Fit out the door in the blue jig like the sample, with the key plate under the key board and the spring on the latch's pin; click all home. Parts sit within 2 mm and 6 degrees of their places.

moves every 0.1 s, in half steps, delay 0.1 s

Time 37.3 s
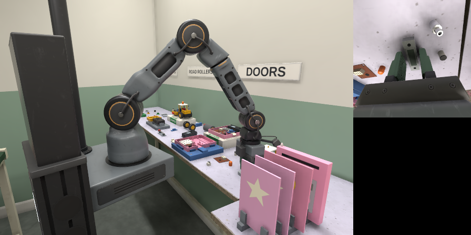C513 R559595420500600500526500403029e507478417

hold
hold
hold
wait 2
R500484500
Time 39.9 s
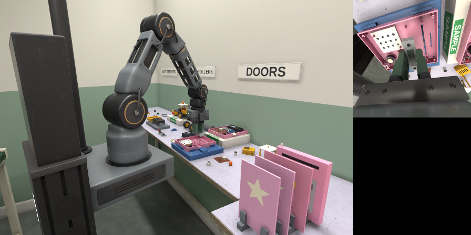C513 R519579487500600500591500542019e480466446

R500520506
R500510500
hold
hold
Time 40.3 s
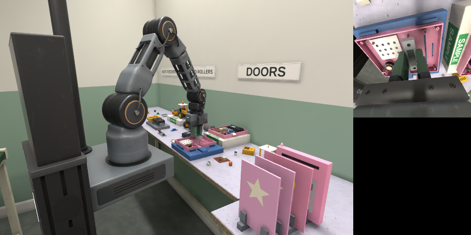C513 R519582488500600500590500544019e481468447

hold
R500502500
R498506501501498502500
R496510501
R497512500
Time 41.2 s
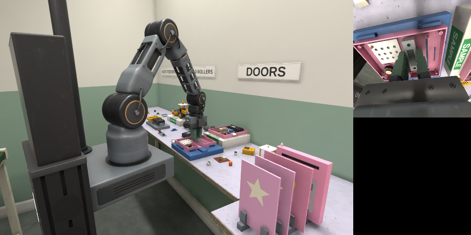C513 R518586488499600500590501544019e483469449

R500512500
R500512500
R500510500
R500506500
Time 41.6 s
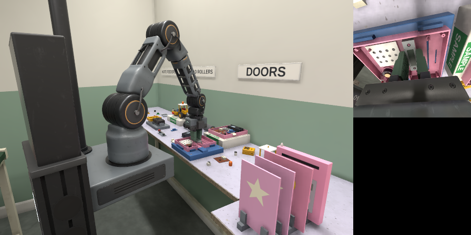C513 R518588488499600500590501544019e484470450

hold
hold
R500502500500500500510
R500502500500500500505
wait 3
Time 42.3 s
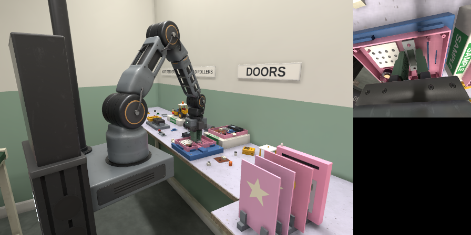C513 R518589488499600500590500544027e484471450

hold
R500492500
R500476500
R507460489
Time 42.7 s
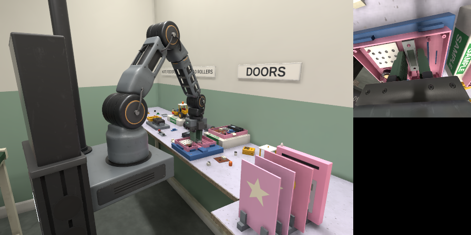C513 R518588488499600500590500544024e483470449

R522452468500504500500
R543456440500508500500
R561476411500512500500
R571494392500512500500
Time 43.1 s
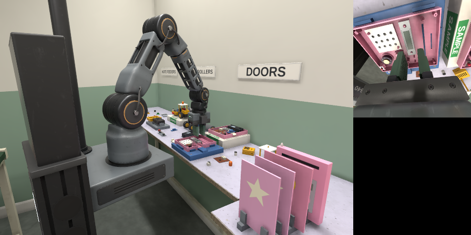C513 R524579480500600501591500541024e482465440

R576500386499512498500
R574504392499512498500
R563514407499512498500
R547526431498508501500
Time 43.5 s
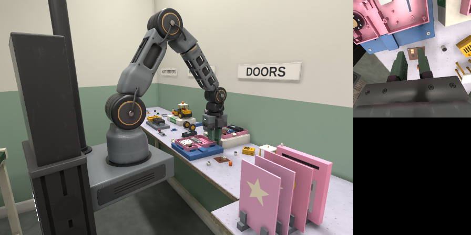C513 R539579457500600501594500533024e489466432

R526540465498504501500
R509546489
R502538499
R500524500
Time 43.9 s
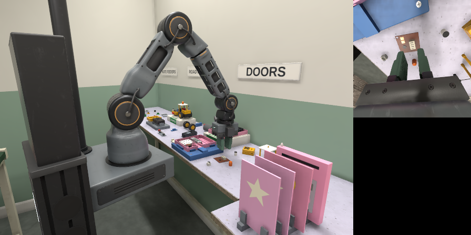C513 R544587451499600501595501530024e496470432

R500512500
hold
hold
R501504502
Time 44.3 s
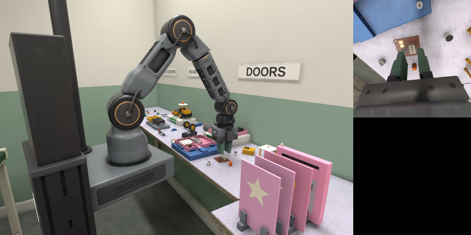C513 R544589451499600501595500530024e497471432

R500510503
R500518503
R500522503
R500522503
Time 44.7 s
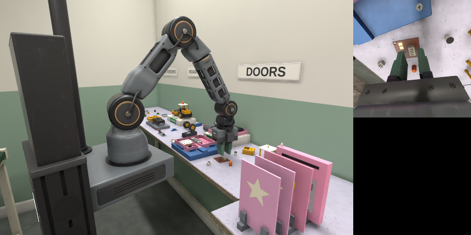C513 R544592451499600501595500530024e499473433

R500518503
R500514500
R500510500
hold
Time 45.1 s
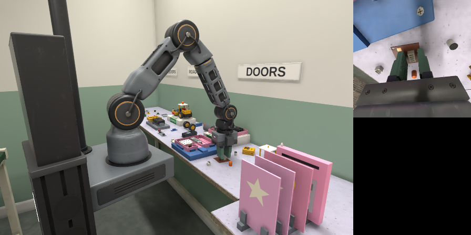C513 R544596451499600501595500530024e501475434

hold
R500500500502500499483
hold
hold
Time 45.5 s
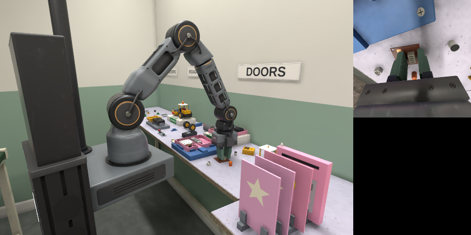C513 R544596451500600501595500530024e501474434

hold
hold
hold
hold
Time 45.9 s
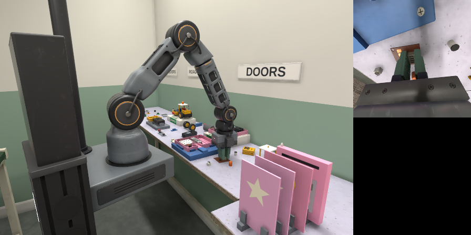C513 R544596451500600501595500530012e501474434

hold
R500484500
R500464500
R500444500
R497434503
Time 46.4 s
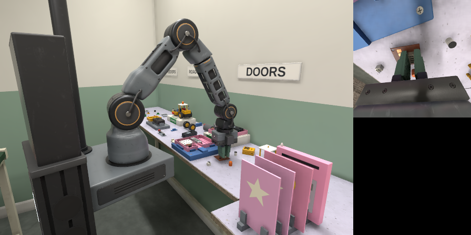C513 R544591451500600501595500530012e497471432

R480432517498498501500
R460440536498496501500
R435462563500492500500
R415484583500490500500
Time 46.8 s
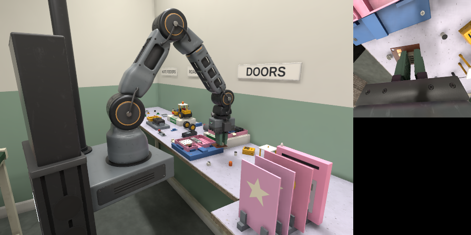C513 R540579455500600501595500531012e488465431

R405498592500488500500
R403502593501488502500
R409504588501488502500
R418510580501490502500
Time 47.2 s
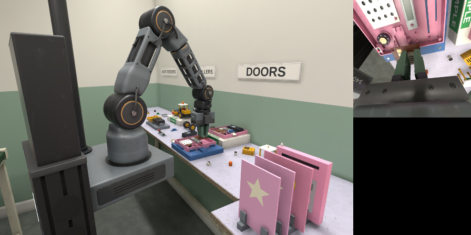C513 R521577473500600500592500539012e479462437

R440520559501494502500
R464530535501496502500
R487530516
R497522505
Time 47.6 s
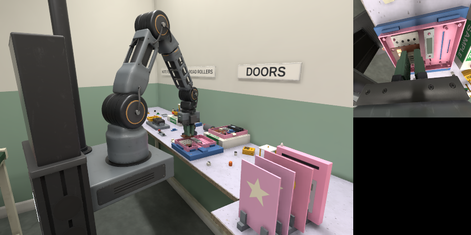C513 R508582486500600500590500544012e476465445

hold
R500504500
hold
hold
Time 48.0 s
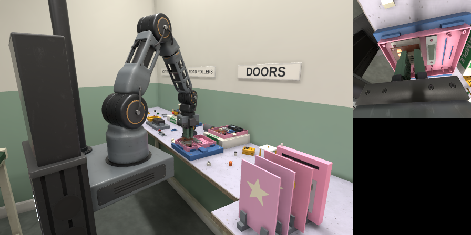C513 R508584486500600501590500544012e477465446

hold
R502502499
R502506499
R502508499
R500510500
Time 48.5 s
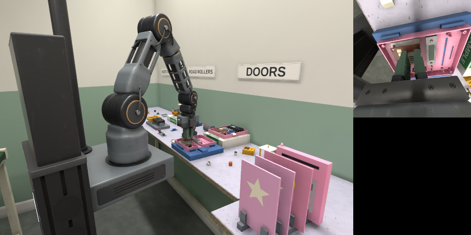C513 R508585486499600500590500544012e477466447

R500510500
R500510500
R500508500
R500506500
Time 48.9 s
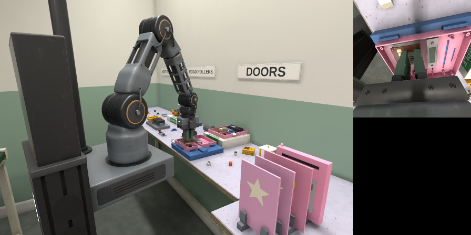C513 R508587486500600500590500544012e478467448

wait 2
R500504500
R500508500
R500510500
R500514500
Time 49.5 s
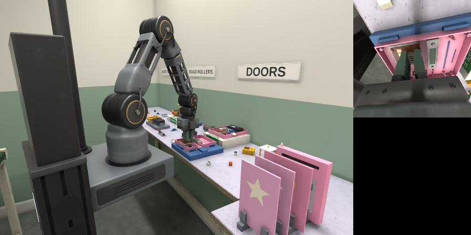C513 R508587486500600501590500544012e478467448

R500518500
R500520500
R500520500
R500522500
hold
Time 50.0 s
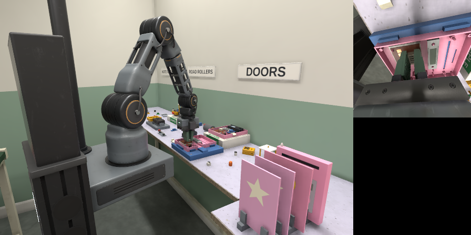C513 R508587486500600501590500544012e479467448

hold
R500512500
R500502500500500500510
R500500500500500500505
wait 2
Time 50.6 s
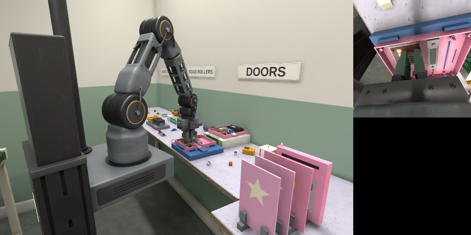C513 R508587486500600501590500544014e478467448

R500496500
R500482500
R503464497
R515446490
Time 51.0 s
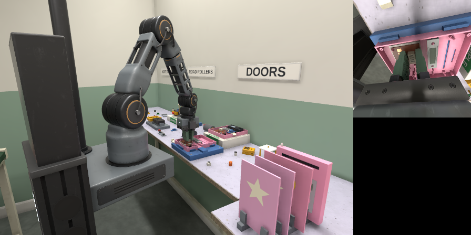C513 R508585486500600501590500544017e477465446

R531440481500502500500
R557454468500504500503
R576474457500504500500
R595490445500506500500
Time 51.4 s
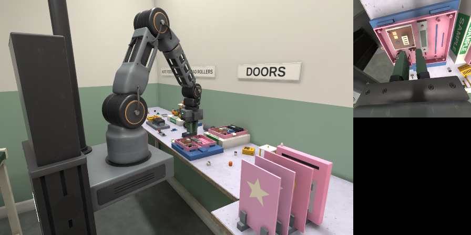C513 R517575481500600501590500543017e477462439

R607498438499506498500
R615500434497506500500
R618500432497506500500
R618500432499506498500
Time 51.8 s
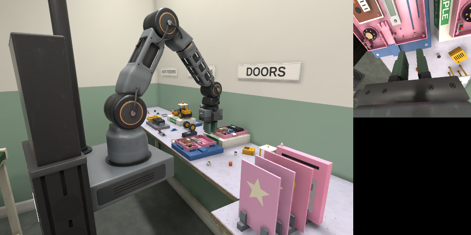C513 R536574470500600501592500539020e484465436

R618502432499506498500
R618502432500506500500
R619502433500506500500
R619500433499506498500
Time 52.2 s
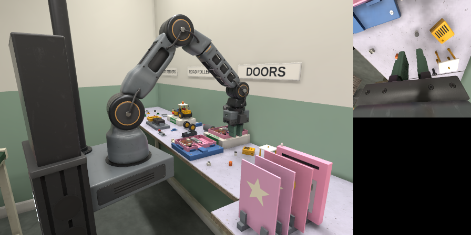C513 R563574454499600501594501535020e501474431

R616500433499506498500
R612500437499508498500
R604502440
R592506448499506498500
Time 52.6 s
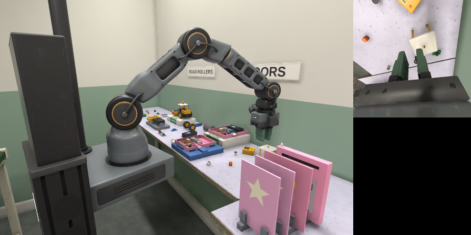C513 R587573440499600501595500530020e514487426

R579512457
R559530468502504499500
R543546477
R525554489
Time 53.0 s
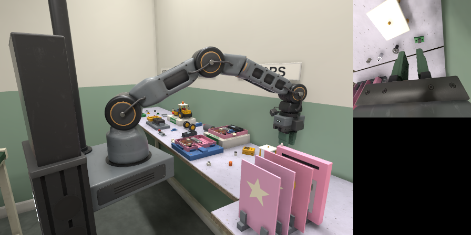C513 R602578432499600501596500528020e523501422

R510552497499500498500
R503542500
R500528500
R501514502
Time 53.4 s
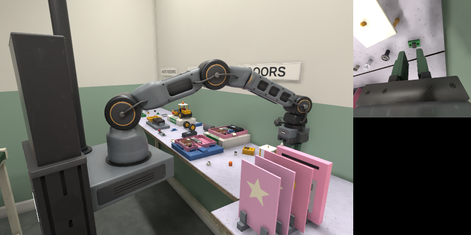C513 R604587430500600501596500528020e525506422

hold
hold
hold
R500502503
R502506506
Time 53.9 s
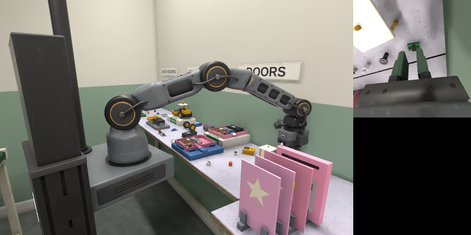C513 R604589431500600501596500527020e526507422

R502512509500502500500
R502518509
R504518507
R504518505
